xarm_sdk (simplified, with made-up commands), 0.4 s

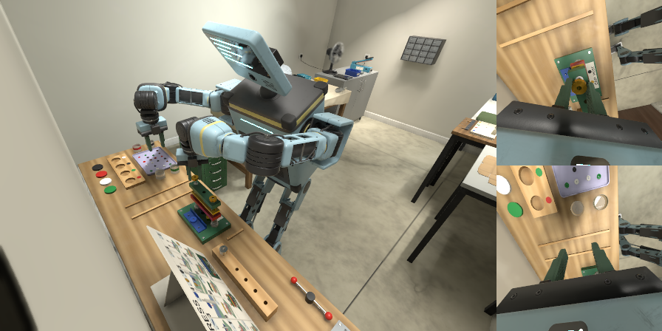R 414 -342 221, -1 -1 -100, -99 11 1, 46. L 401 -86 189, -1 -1 -100, -81 58 0, 27. Base. Camera 804 539 761, -62 -54 -58, -68 73 5
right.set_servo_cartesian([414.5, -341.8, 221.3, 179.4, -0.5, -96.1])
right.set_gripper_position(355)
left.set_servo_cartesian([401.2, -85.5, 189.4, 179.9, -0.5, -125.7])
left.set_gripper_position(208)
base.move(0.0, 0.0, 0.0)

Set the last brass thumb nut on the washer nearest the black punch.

right.set_servo_cartesian([414.1, -342.2, 221.0, 179.4, -0.5, -96.1])
left.set_servo_cartesian([400.2, -86.1, 174.5, 180.1, -0.6, -125.8])
left.set_gripper_position(163)
base.move(-0.1, 0.0, 0.0)
